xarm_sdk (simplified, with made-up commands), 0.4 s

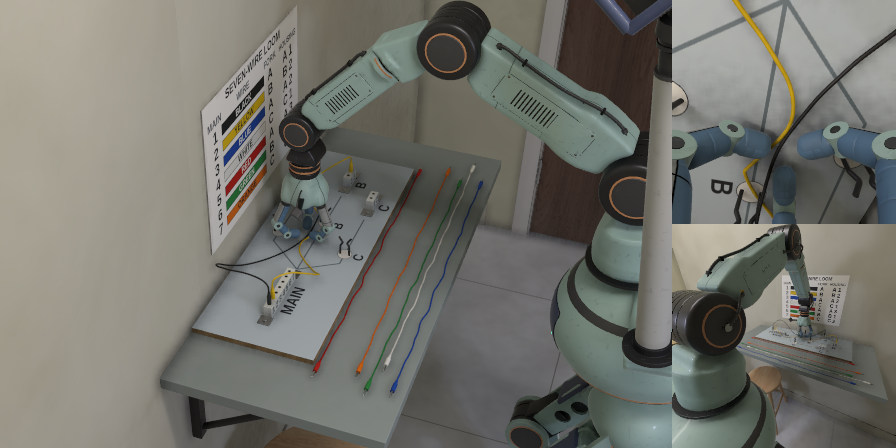R 565 -19 21, -1 0 -100, 95 -31 -1, 22, tips 0 -19 133, 16 10 132, -17 10 133. Base. Camera -9 1444 1254, 26 -75 -61, -94 -34 2
arm.set_servo_cartesian([565.4, -19.3, 21.3, -179.3, 0.1, 72.2])
arm.set_gripper_position(134)
arm.move_thumb(0.0, -19.3, 132.6)
arm.move_index(16.2, 10.0, 132.4)
arm.move_middle(-16.5, 9.9, 132.6)
base.move(0.0, 0.0, 0.0)

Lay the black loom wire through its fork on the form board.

arm.set_servo_cartesian([566.0, -19.4, 9.2, -179.8, 0.1, 72.2])
arm.set_gripper_position(133)
arm.move_thumb(0.0, -19.7, 133.0)
arm.move_index(16.0, 10.0, 132.5)
arm.move_middle(-17.1, 10.2, 133.0)
